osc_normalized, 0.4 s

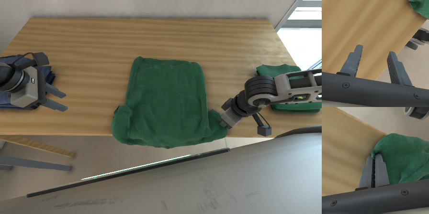R 240 -289 16, 0 1 -100, -46 89 1, 3. L 395 262 112, 6 -25 -97, -98 -21 0, 46. Base. Head -12 62. Camera 102 -13 503, 46 -10 -88, -21 -98 0

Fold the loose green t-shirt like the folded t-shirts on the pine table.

[0.014, 0.097, 0.207, -0.012, -0.009, -0.147, 0.93, 0.000, 0.000, 0.000, 0.000, 0.000, 0.000, 0.17, 0.000, 0.000, 0.000, 0.000, 0.000]
